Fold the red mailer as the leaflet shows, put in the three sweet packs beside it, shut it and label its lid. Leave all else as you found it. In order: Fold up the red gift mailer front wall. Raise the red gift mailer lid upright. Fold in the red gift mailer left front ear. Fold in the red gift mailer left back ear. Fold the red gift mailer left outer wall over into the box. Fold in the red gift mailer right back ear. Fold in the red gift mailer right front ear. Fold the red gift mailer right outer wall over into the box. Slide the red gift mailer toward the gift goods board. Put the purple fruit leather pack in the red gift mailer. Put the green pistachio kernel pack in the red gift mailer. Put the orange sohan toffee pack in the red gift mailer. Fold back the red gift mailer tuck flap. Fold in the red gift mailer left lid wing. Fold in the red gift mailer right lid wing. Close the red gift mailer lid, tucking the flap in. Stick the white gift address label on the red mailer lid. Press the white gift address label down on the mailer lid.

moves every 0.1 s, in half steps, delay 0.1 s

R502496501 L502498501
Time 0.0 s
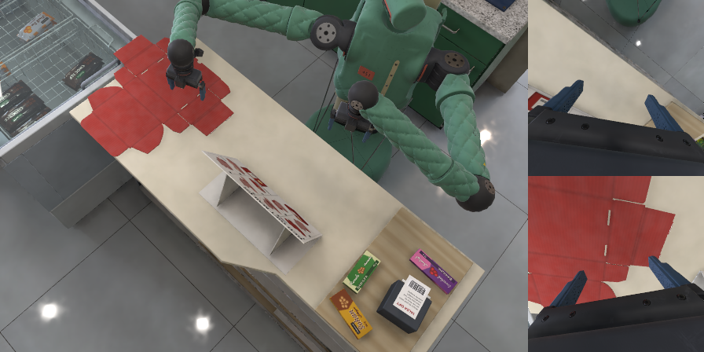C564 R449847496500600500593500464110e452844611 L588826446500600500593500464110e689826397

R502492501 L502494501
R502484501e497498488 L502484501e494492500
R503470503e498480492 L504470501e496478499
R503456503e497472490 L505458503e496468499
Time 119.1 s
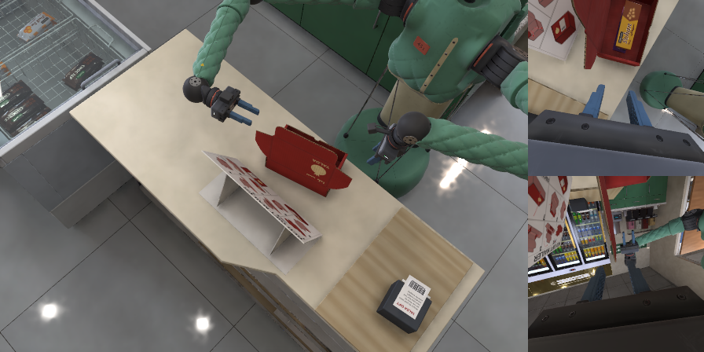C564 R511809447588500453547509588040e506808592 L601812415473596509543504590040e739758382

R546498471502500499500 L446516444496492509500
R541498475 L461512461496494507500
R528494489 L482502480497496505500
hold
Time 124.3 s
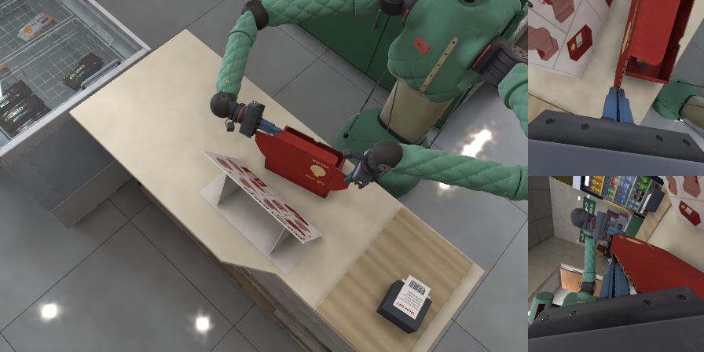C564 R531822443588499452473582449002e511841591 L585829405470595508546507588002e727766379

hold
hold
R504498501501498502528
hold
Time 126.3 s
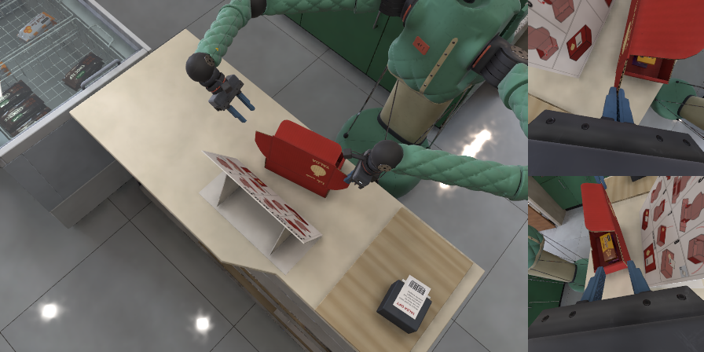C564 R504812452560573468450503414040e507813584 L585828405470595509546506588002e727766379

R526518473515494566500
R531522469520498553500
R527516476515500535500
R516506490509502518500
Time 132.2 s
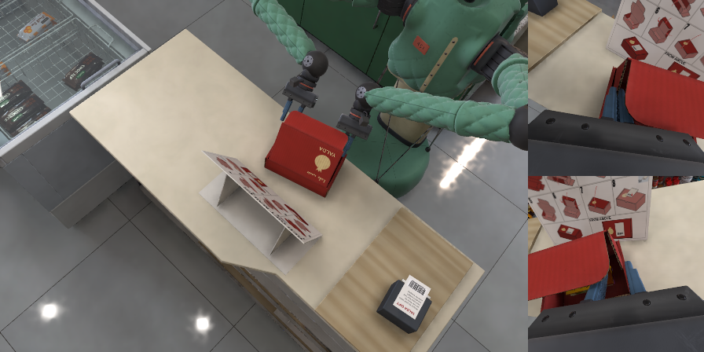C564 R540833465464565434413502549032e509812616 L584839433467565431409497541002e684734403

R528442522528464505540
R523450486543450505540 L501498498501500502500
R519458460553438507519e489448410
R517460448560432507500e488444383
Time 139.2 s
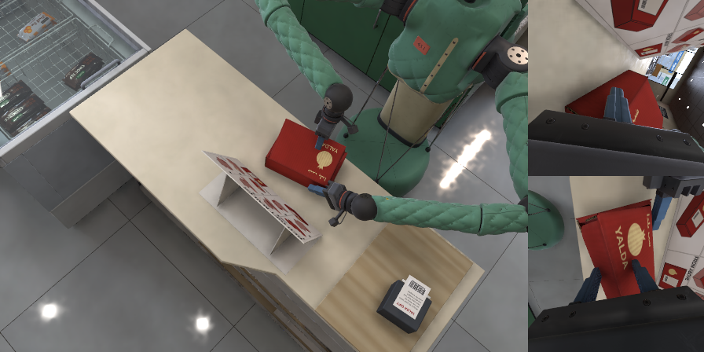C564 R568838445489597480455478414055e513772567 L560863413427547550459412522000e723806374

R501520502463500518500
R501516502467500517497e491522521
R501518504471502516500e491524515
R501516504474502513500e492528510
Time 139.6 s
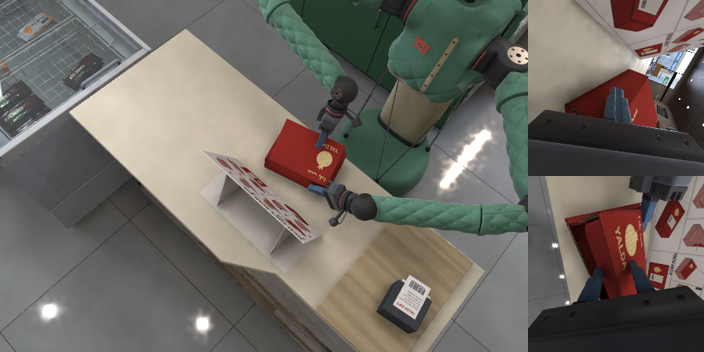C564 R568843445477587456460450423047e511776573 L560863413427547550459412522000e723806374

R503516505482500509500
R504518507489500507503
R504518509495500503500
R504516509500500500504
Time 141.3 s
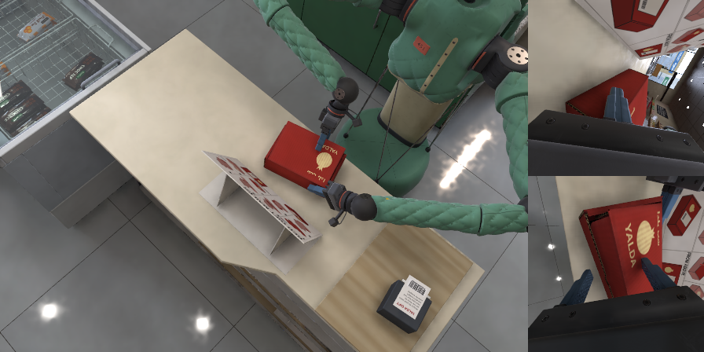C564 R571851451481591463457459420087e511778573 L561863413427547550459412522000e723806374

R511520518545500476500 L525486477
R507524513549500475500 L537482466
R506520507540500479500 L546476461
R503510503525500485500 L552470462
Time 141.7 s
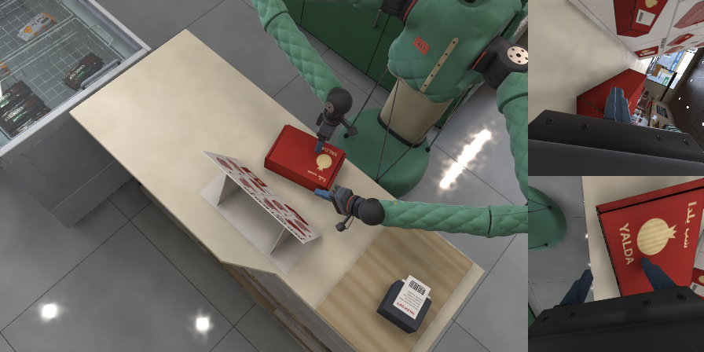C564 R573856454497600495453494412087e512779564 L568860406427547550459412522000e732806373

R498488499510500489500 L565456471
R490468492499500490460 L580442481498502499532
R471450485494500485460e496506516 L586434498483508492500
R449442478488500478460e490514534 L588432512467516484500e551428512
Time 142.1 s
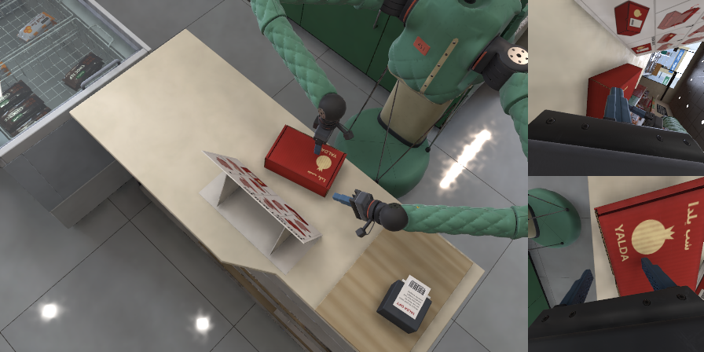C564 R570850451506600497453500412085e512779566 L584849401429550549457414527008e748799375

R423454481485500473460e485534547 L584432528449524472500e527434509
R410476486484500471460e483550548 L576442536435530463500e503460505
R404486488484500471460e486554543 L573448520424536464500e486470502
R406488487484500471460e490552532 L579452492419540467500
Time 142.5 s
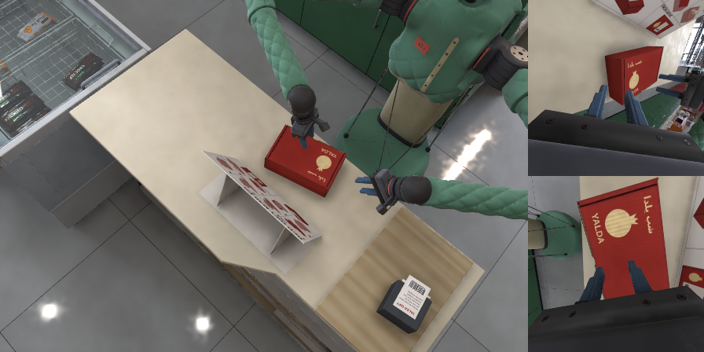C564 R552843447527595486453500412021e508787579 L602836406452582531452447570032e754787377

R431488489488500478479 L583464447419546476500
R464490495493500487500 L585478406419552484500
R489494499 L586490378422556487500e551490514
L580492372425556489500e560500515
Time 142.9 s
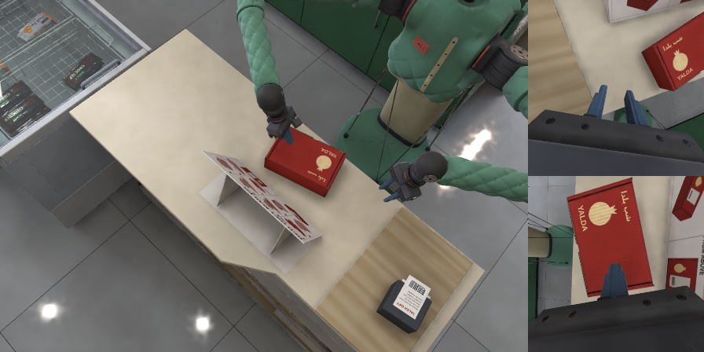C564 R541842446538590481453500412000e507792582 L617832392467594496475496597032e760780379

L576492371431556497500e582522520
L570492379440558509500e606544528
L569494383452558521500e622560539
L562494397466558527500e615560545
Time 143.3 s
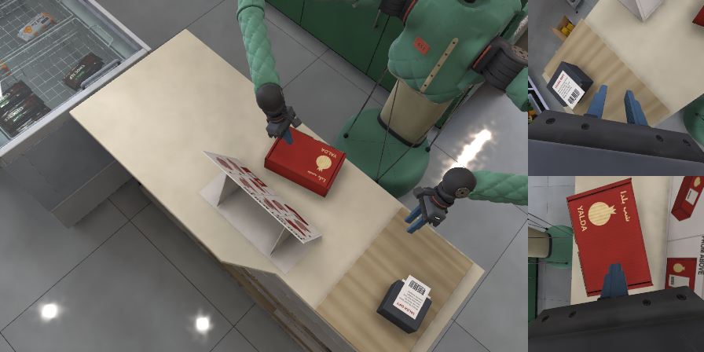C564 R541842446537591480453500412000e507792583 L635830362452582468519545587032e787788387

L554496407475554529500e594556542
L546498422478546526500e567540534
L541500434481540523500
L536508439485534521500
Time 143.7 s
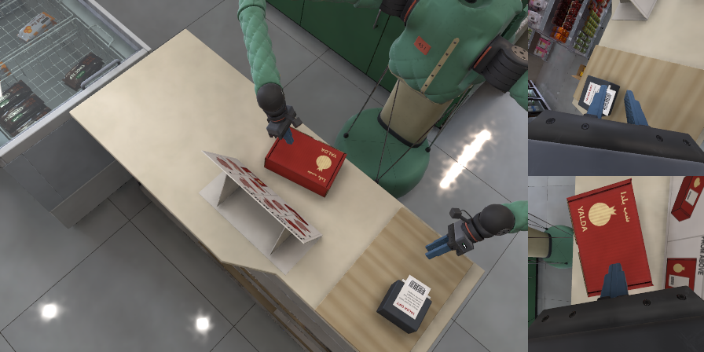C564 R542842446537591481453500412000e507792583 L645831344428565478537564568032e805798396

L535536437488524516500
L534560441492516510500
L524562459497508505500
L514546474
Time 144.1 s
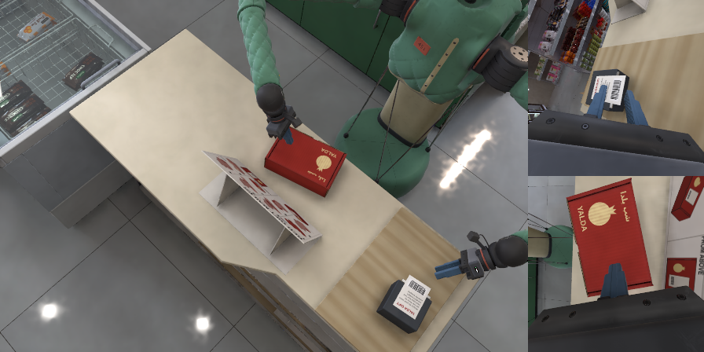C564 R542842445537591481453500412000e507792583 L652842331420558484540571559032e809802398

L506522490
L501502502498500501500
hold
hold
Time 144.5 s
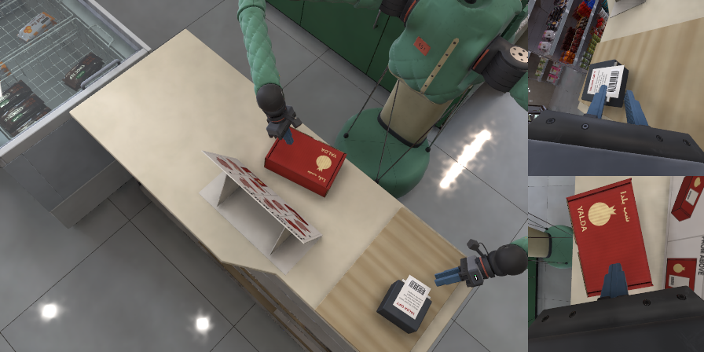C564 R542842446537591481453500412000e507792583 L653845329420557484539571558032e809803398

hold
hold
R499498504
R497498505
R497498505
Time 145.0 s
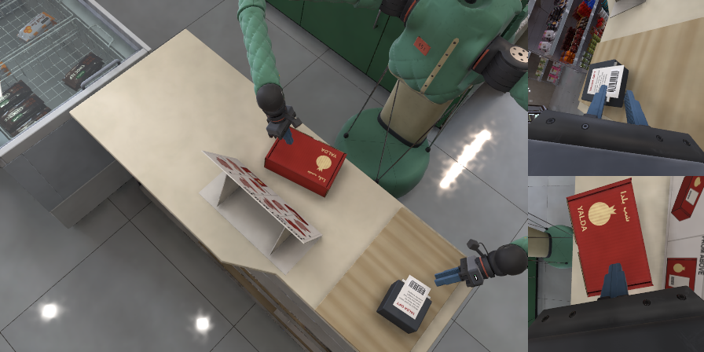C564 R541842446537591481453500412000e507792583 L653845329420558484539571558032e809803398

hold
hold
hold
L494500502
L486506502
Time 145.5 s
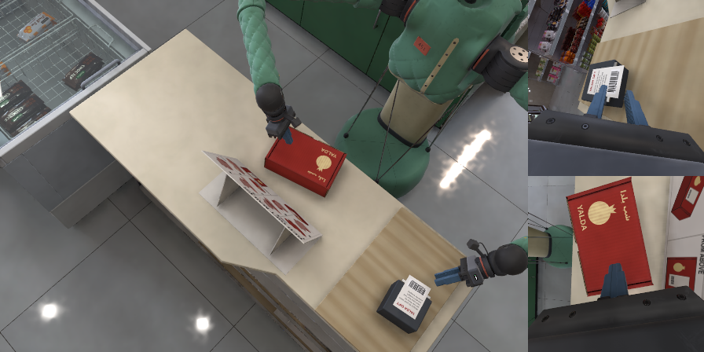C564 R541842446537591481453500412000e507792583 L653845329420558484539571558032e809803398

L477512500
L470516497
L466518496
L468518496
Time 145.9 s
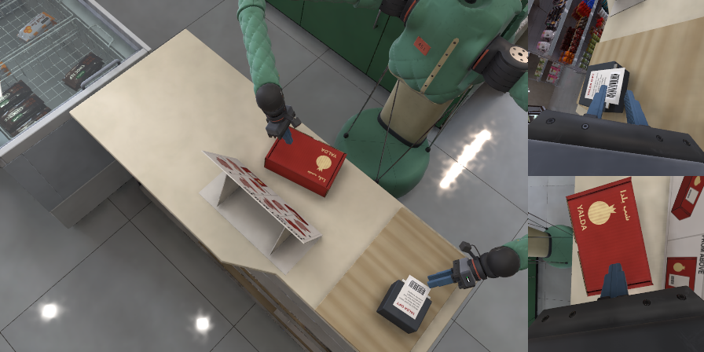C564 R541842446537591481453500412000e507792583 L646849328420558484539571558032e803803394

L475514498e461492477
L485506500500500500480
L492498502
R501498504 L497498505
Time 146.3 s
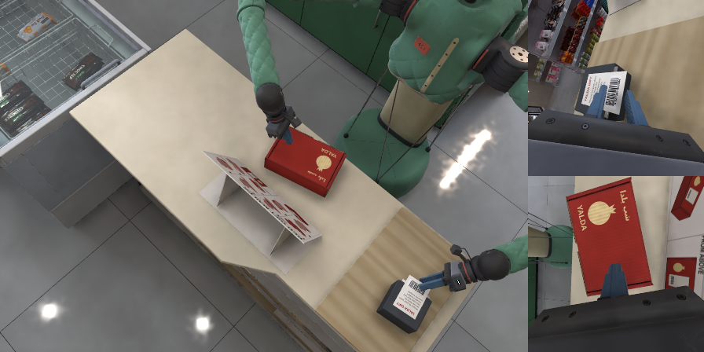C564 R541842446537591481453500412000e507792583 L643852327420558484540571558020e800802392

hold
L499496502
L498492501
L498488501500500500495
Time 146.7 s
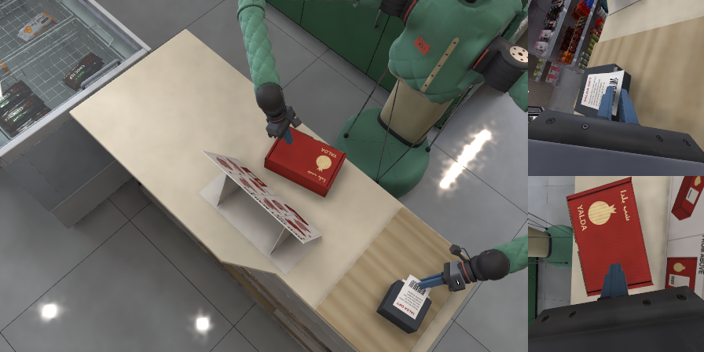C564 R541842446537591481453500412000e507792583 L642852327420558484540571558012e799802392

L498484499
L498488499499500498497
L498486499
L501494502
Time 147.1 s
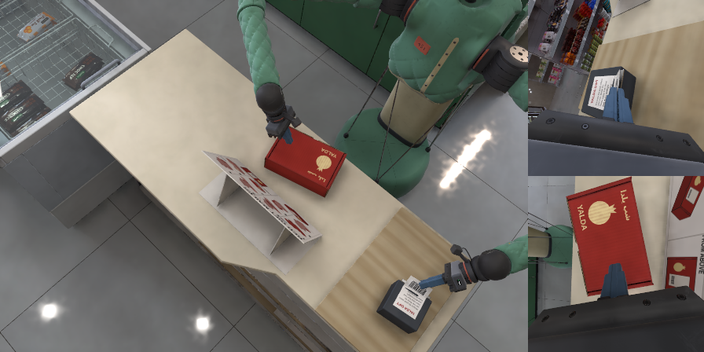C564 R541842446537591481453500412000e507792583 L641848326420557483539572557000e799801392

L501494502502500499500
L501496504
hold
hold
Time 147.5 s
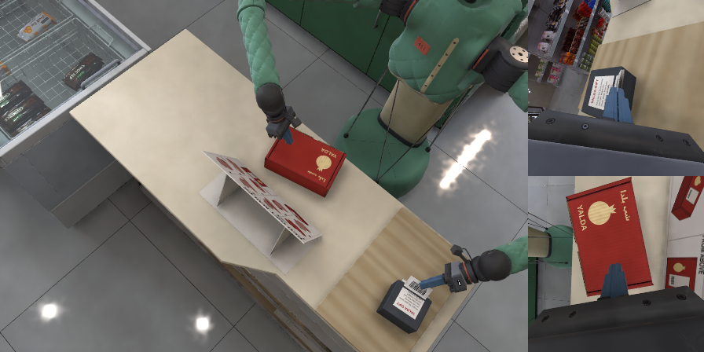C564 R541842446537591481453500412000e507792583 L642848326420557484539571558000e799801392

hold
hold
hold
hold
hold
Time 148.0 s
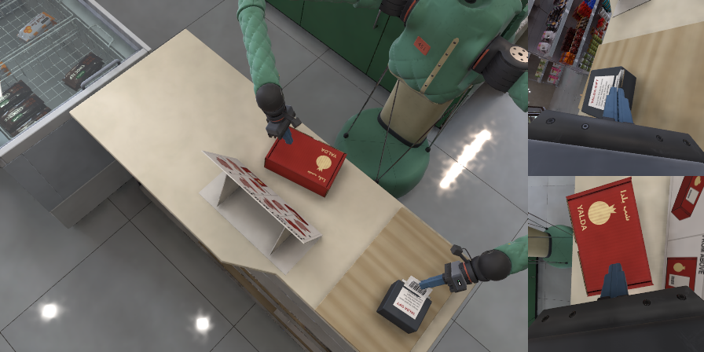C564 R541842446537591481453500412000e507792583 L642848326420557484539571558000e799801392

hold
hold
hold
hold
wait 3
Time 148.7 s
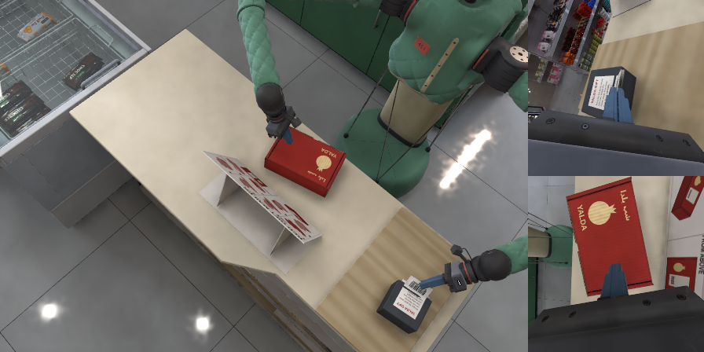C564 R541842446537591481453500412000e507792583 L642848326420557484539571558000e799801392

hold
hold
hold
hold
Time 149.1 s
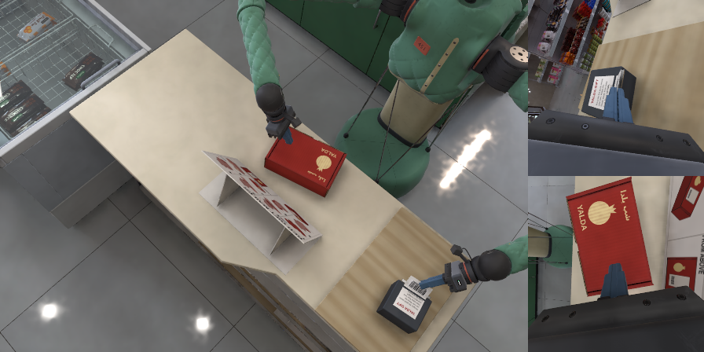C564 R541842446537591481453500412000e507792583 L642848326420557484539571558000e799801392

hold
hold
hold
hold
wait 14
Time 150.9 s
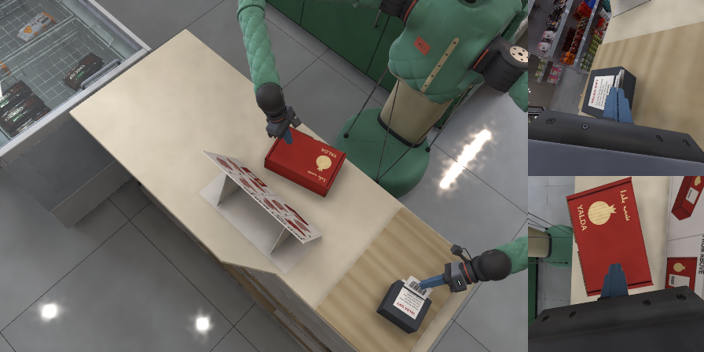C564 R541842446537591481453500412000e507792583 L642848326420557484539571558000e799801392

hold
hold
hold
hold
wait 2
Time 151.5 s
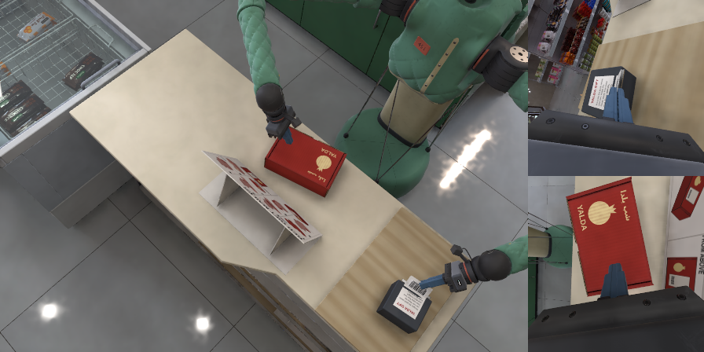C564 R541842446537591481453500412000e507792583 L642848326420557484539571558000e799801392

hold
hold
hold
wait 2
L499494504
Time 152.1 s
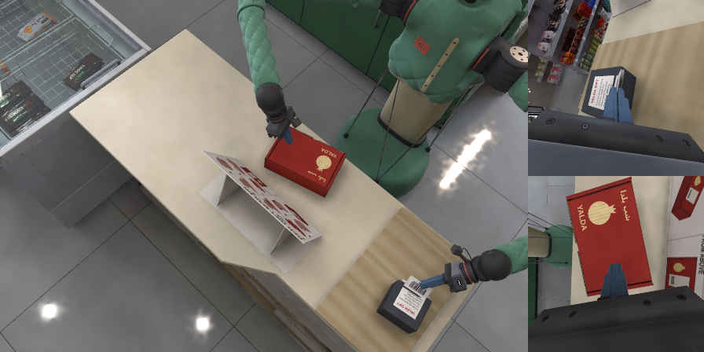C564 R541842446537591481453500412000e507792583 L642848326420557484539571558000e799801392

L499486502
L498474499
L495460495
L489448490
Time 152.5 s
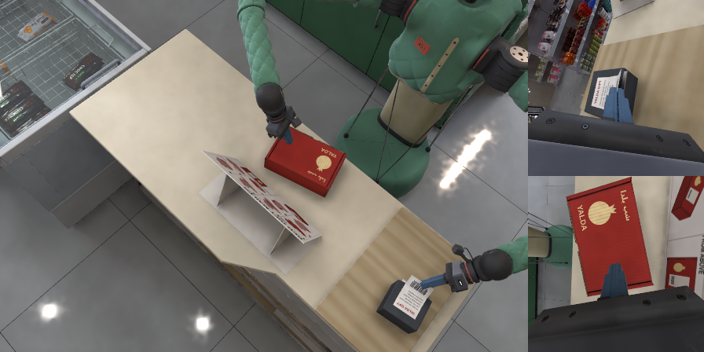C564 R541842446537591481453500412000e507792583 L641844325420558484540571558000e798800391

L485440483
L483436482
L480424489
L477422506e465470484
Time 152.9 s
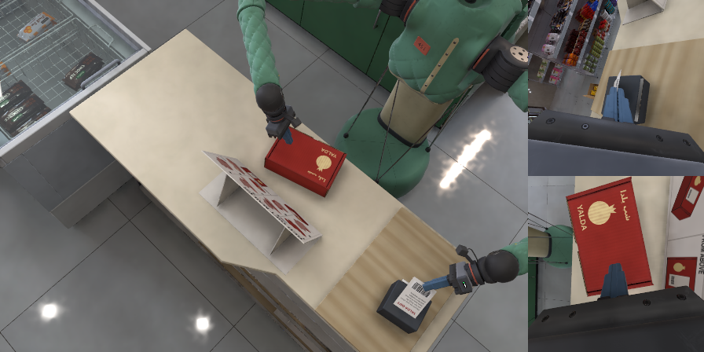C564 R541842446537591481453500412000e507792583 L637831321420558484540571558000e794798389

L461440541500498500500e467470486
L445468576
L431488601500498500500
L429498609500496500500
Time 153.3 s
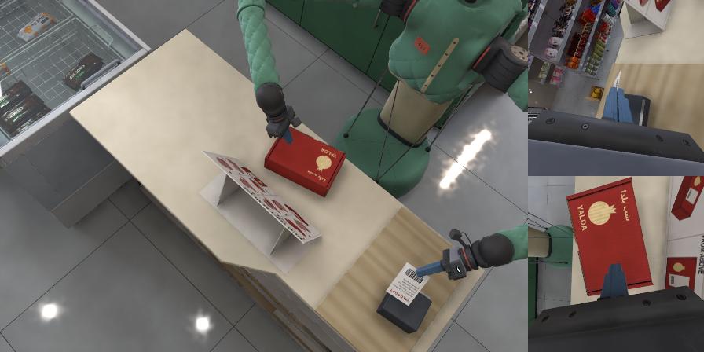C564 R541842446537591481453500412000e507792583 L626823335420558483539571559000e790792388

L426502612500496500500e447476479
L426502614e443474478
L426500614500498500500e434476476
L428502614500496500500e425482474
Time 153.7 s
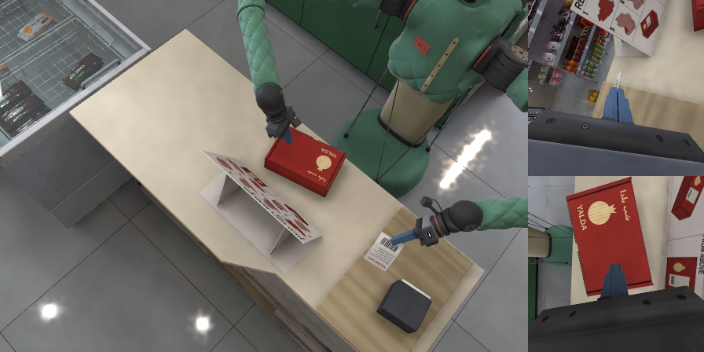C564 R541842446537591481453500412000e507792583 L611824359421558481537571560000e780787384

L426502614e414486473
L428504612500498500500e410486474
L428502612500496500500e400488474
L426502612e393488476
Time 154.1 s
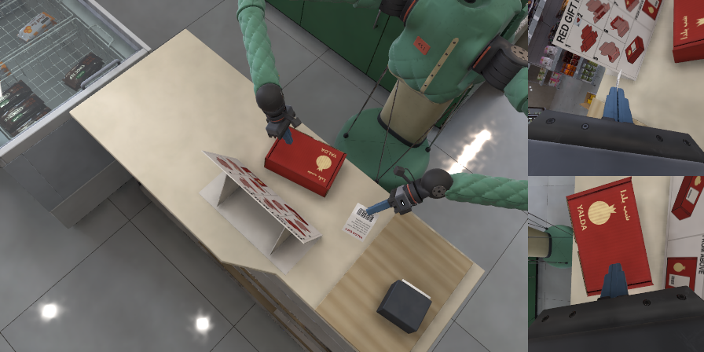C564 R541842446537591481453500412000e507792583 L595825382421558479536571561000e763784379

L426502614500498500500e383494479
L428502612500496500500e380492484
L426500614e371492488
L430502611500498500500e372496494
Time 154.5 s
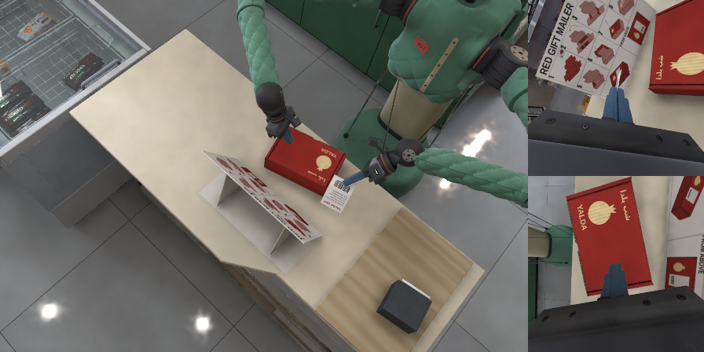C564 R541842446537591481453500412000e507792583 L578826407422558477534571562000e739781376

L429502609e369500499
L429502609501498502500e362498509
L428502612e359496516
L435502606500498500500e365500523
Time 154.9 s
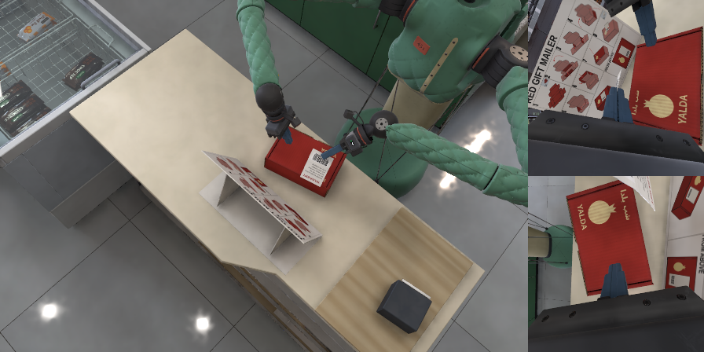C564 R541842446538591481453500412000e507792583 L562827430422558476533571562000e711779377

L446500586e392506520
L466500559e424508518
L487498528e459506511
L498496509
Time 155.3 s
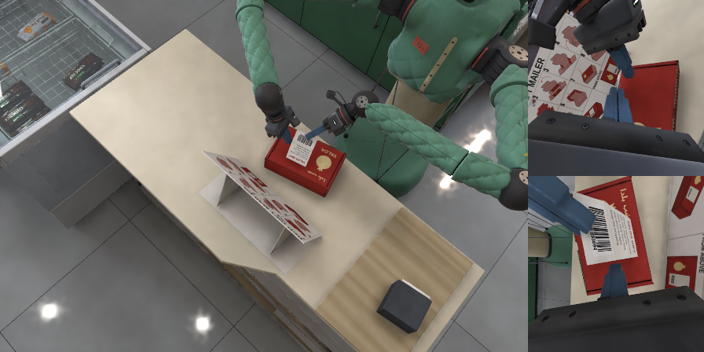C564 R541842446538591480453500412000e507792583 L553828444422558475533571562000e695779381

hold
hold
L502498501
hold
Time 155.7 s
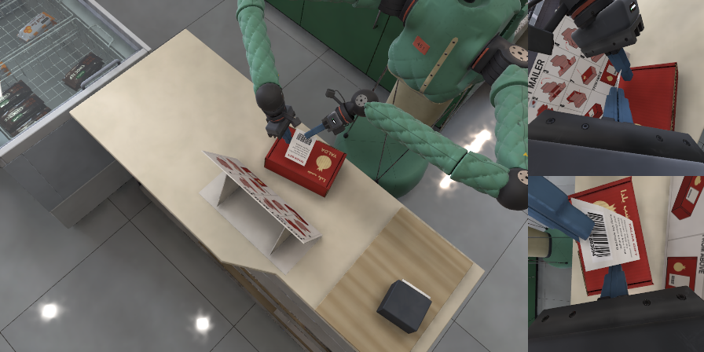C564 R541842446537591480453500412000e507792583 L553828444422558476533571562000e694779381

L504498501
L506498498
hold
hold
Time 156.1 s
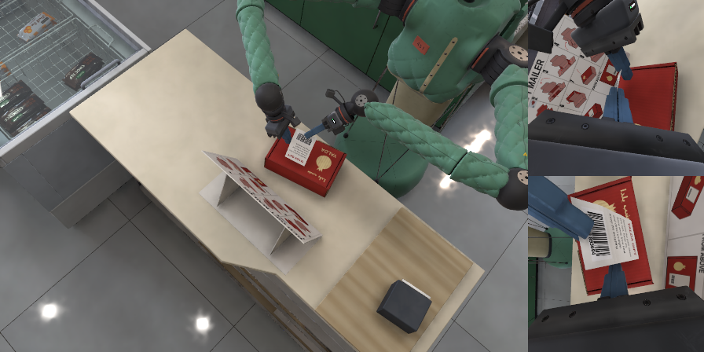C564 R541842446538591480453500412000e507792583 L553828444422558476533571562000e695779381

hold
hold
R502498499499500498500 L504508501
R503500497497500495500 L504522501
R503502495496500493500 L505534505
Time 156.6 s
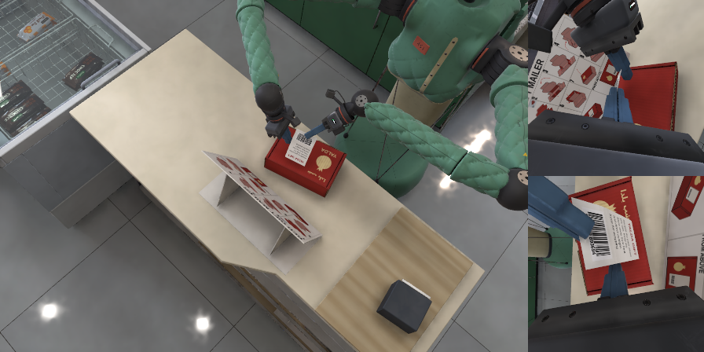C564 R541842446539590480453500412000e507793583 L554830444422558476533571562000e695781381

R502504493496502491500 L507542511
R502504493493500489500 L510538516e485528500
R503504495493500487500 L514534523
R503502495493500487500 L514530523
